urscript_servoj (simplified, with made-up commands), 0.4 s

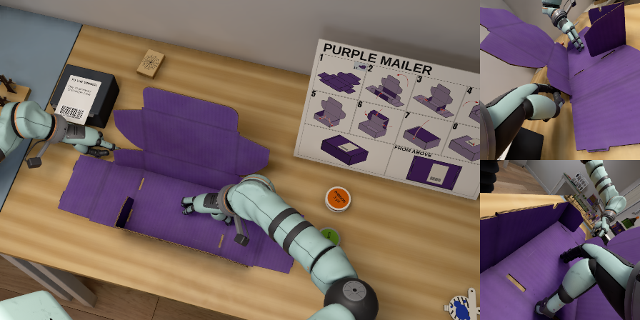R joints 70 46 -75 87 116 -51 -33, 494 -62 13, 1 3 -100, 3 100 3, 81, tips 13 -9 102, 18 89 104, 4 90 105. L joints 54 51 -48 69 -89 64 103, 575 221 21, 1 -14 -99, -38 91 -14, 0, tips 28 -65 80, 24 -92 102, 4 -34 54. Torso joints 231. Base. Camera 92 -256 1346, 38 11 -92, 25 -97 -1
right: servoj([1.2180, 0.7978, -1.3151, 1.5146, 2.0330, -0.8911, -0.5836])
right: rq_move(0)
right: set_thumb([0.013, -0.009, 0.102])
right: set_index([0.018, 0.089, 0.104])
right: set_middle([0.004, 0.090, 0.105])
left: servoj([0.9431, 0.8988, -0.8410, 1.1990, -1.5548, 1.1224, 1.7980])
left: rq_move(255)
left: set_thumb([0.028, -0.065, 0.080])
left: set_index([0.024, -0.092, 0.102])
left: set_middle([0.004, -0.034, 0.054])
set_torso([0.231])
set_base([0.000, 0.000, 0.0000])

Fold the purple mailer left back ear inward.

right: servoj([1.2148, 0.7813, -1.3269, 1.4919, 2.0235, -0.8924, -0.5809])
right: rq_move(29)
right: set_thumb([0.013, -0.005, 0.103])
right: set_middle([0.002, 0.085, 0.108])
left: servoj([0.9035, 0.9545, -0.8484, 1.3649, -1.5352, 1.1682, 1.7089])
left: set_thumb([0.027, -0.066, 0.080])
left: set_index([0.025, -0.092, 0.102])
set_base([0.000, 0.000, -0.0002])
